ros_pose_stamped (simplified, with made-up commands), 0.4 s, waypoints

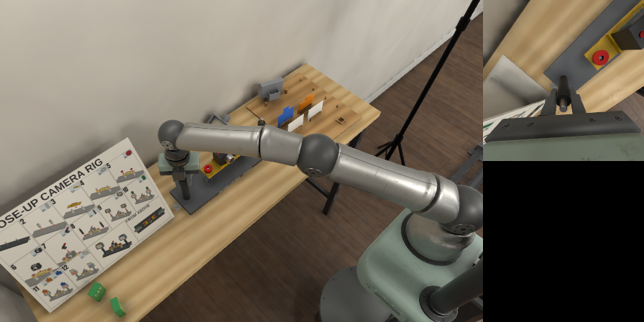R 642 402 105, 0 1 -100, -63 -78 0, 24. Base. Camera 85 679 1060, 42 -39 -82, -67 -74 1
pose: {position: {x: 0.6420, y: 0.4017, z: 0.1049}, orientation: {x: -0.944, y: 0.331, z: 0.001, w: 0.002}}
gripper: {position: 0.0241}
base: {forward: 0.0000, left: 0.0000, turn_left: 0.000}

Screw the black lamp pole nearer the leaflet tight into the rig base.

pose: {position: {x: 0.6424, y: 0.4009, z: 0.1049}, orientation: {x: -0.813, y: 0.583, z: 0.000, w: 0.004}}
gripper: {position: 0.0111}
base: {forward: 0.0000, left: -0.0001, turn_left: 0.000}
